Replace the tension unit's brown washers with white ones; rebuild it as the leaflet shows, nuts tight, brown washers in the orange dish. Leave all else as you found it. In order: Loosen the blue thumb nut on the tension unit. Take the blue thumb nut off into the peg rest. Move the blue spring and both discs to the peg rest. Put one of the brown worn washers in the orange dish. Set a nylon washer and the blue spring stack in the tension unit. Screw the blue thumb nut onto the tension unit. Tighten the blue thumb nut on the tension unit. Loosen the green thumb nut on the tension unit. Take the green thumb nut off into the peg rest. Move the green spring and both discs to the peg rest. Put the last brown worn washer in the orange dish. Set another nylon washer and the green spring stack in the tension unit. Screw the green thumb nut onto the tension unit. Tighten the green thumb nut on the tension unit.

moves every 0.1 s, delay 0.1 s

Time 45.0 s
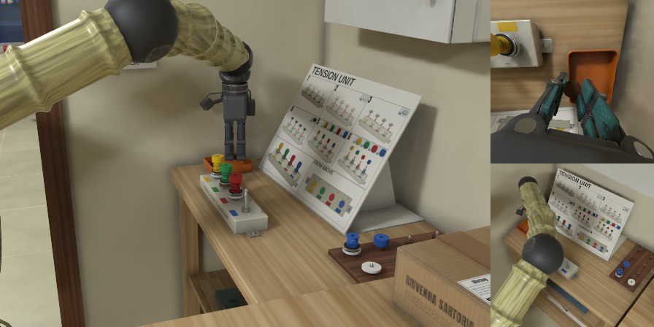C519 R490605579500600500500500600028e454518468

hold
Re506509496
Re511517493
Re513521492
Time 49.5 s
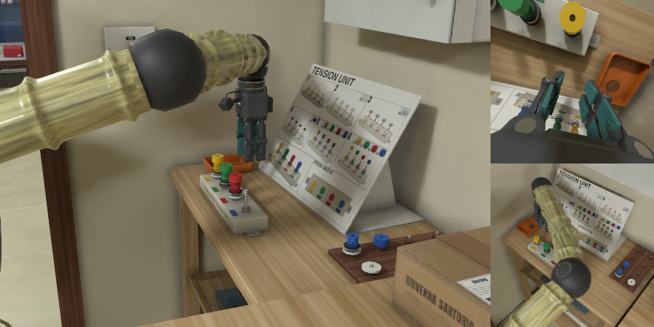C519 R502600560500600501468500595039e467532445

R521497452e505497458
R522497452e504499459
R522497452e502499460
R521498451e501499461
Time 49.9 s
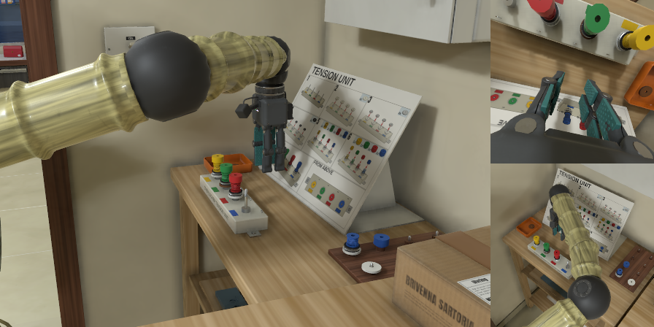C519 R511599538500600501468500595039e469531426

R521497452e500500462
R522497452e499500463
R522498452e498501464
R522497451e497501465
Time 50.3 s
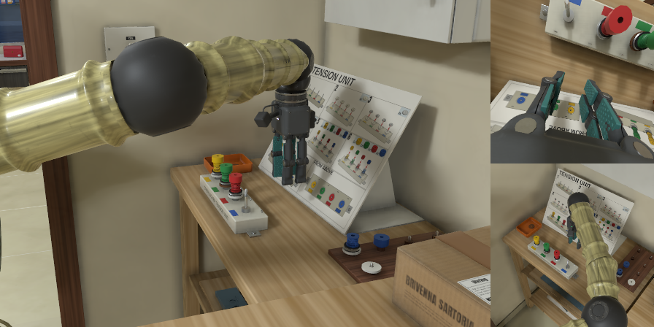C519 R521598517500600501468499595039e468531409

R521497451499501500500e496502466
R521497451e495502467
R522498452e494502469
R522497452e494502470
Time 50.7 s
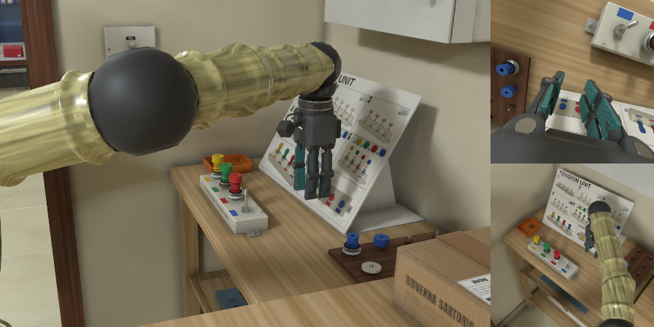C519 R530597495500600500468500595039e466532394

R521497453e494503472
R520499455e494503475
R519502458e494504477
R516506466e496506482
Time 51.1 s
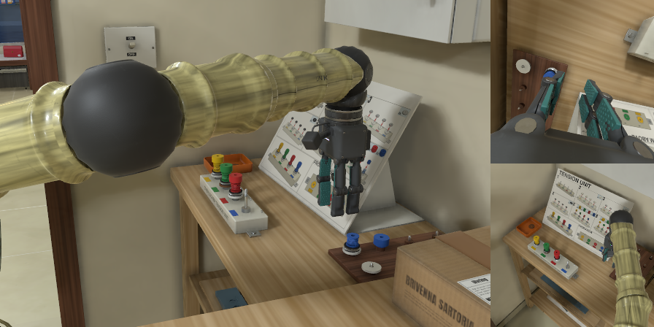C519 R539596476500600500468500595039e463534382

R511510475e498508487
R506513487
R502511496
R500507500
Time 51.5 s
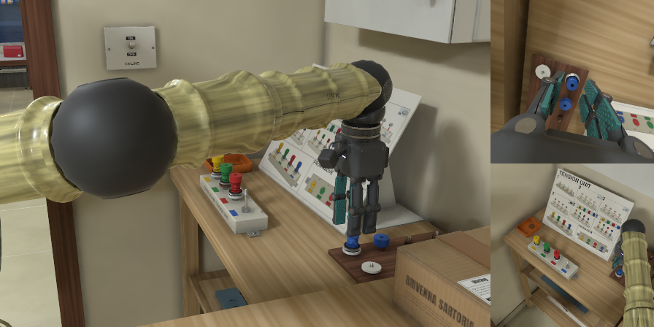C519 R542602469500600500468500595039e463537378

hold
hold
hold
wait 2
R499506501
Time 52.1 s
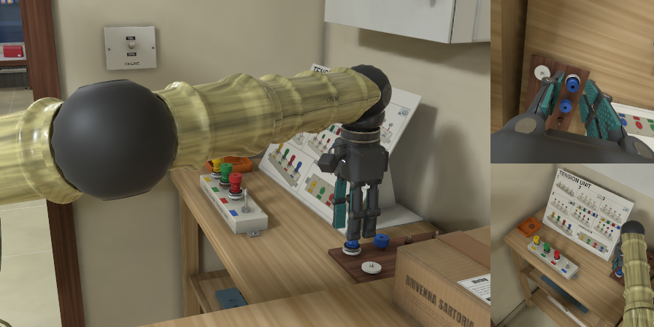C519 R542602469500600500468500595039e463537378

R499513501
R500517501
R500517501e502510499
R499514500
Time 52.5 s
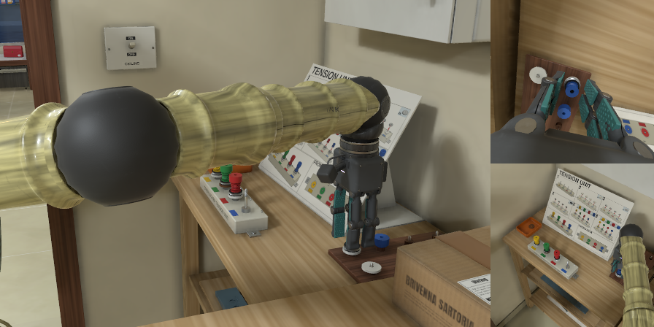C519 R542608469500600500468500595039e464540378

R500510500
R500504500
hold
R500500500500500500486
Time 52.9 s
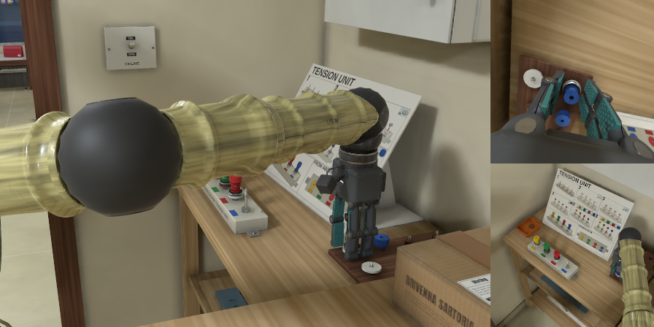C519 R542611469500600500468500595039e464541378

hold
hold
hold
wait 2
R500491500
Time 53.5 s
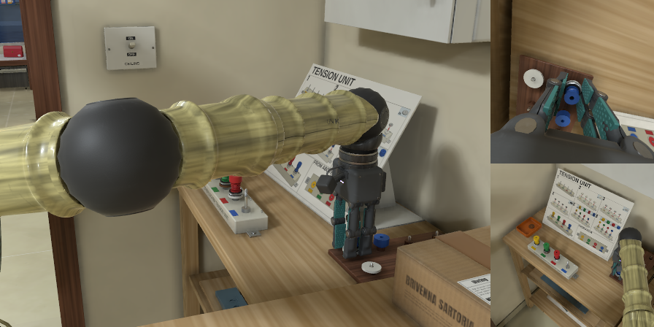C519 R542611469500600500468500595027e464541378

R499483501
R494478504e498491500
R488478509e497491499
R479480516e497488501
